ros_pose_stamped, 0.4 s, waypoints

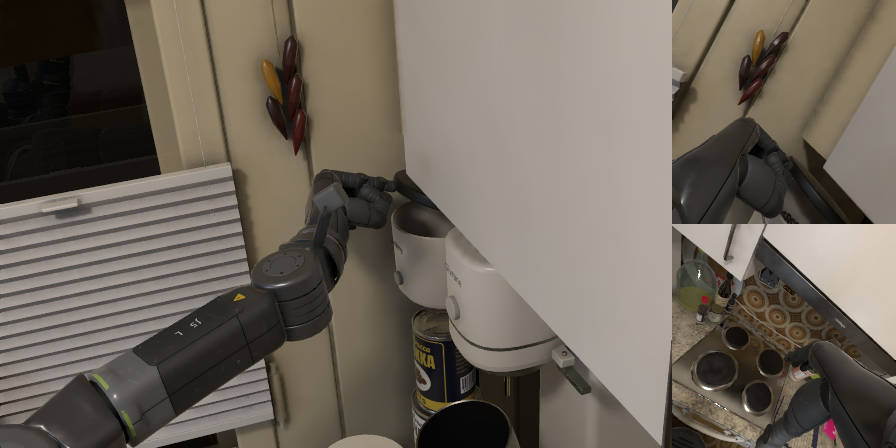R 300 12 1489, 0 0 -100, 100 0 0, 96, tips 15 -12 123, 21 106 124, 4 106 125, -13 107 122, -28 104 102. L 537 814 1376, 91 37 -19, 29 -88 -37, 0, tips 22 -44 80, 17 -50 125, 6 -43 74, -10 -40 66, -22 -38 60. Camera 298 -24 1759, 18 88 -44, 96 -25 -10
right_pose: {position: {x: 0.2996, y: 0.0124, z: 1.4888}, orientation: {x: 0.707, y: 0.707, z: 0.000, w: 0.001}}
right_gripper: {position: 0.0960}
right_thumb: {thumb_x: 0.0149, thumb_y: -0.0120, thumb_z: 0.1231}
right_index: {index_x: 0.0211, index_y: 0.1056, index_z: 0.1242}
right_middle: {middle_x: 0.0039, middle_y: 0.1063, middle_z: 0.1253}
right_ring: {ring_x: -0.0126, ring_y: 0.1067, ring_z: 0.1216}
right_little: {little_x: -0.0282, little_y: 0.1043, little_z: 0.1022}
left_pose: {position: {x: 0.5373, y: 0.8141, z: 1.3755}, orientation: {x: -0.770, y: 0.000, z: -0.591, w: 0.241}}
left_gripper: {position: 0.0000}
left_thumb: {thumb_x: 0.0215, thumb_y: -0.0438, thumb_z: 0.0803}
left_index: {index_x: 0.0168, index_y: -0.0498, index_z: 0.1251}
left_middle: {middle_x: 0.0060, middle_y: -0.0433, middle_z: 0.0741}
left_ring: {ring_x: -0.0101, ring_y: -0.0401, ring_z: 0.0664}
left_little: {little_x: -0.0225, little_y: -0.0384, little_z: 0.0600}

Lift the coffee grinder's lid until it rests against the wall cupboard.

right_pose: {position: {x: 0.3008, y: 0.0124, z: 1.4886}, orientation: {x: 0.707, y: 0.707, z: 0.000, w: 0.001}}
left_pose: {position: {x: 0.5493, y: 0.8131, z: 1.3935}, orientation: {x: -0.771, y: 0.003, z: -0.589, w: 0.241}}
left_thumb: {thumb_x: 0.0216, thumb_y: -0.0443, thumb_z: 0.0808}
left_index: {index_x: 0.0169, index_y: -0.0475, index_z: 0.1240}
left_middle: {middle_x: 0.0060, middle_y: -0.0434, middle_z: 0.0755}
left_ring: {ring_x: -0.0101, ring_y: -0.0401, ring_z: 0.0663}
left_little: {little_x: -0.0224, little_y: -0.0384, little_z: 0.0600}
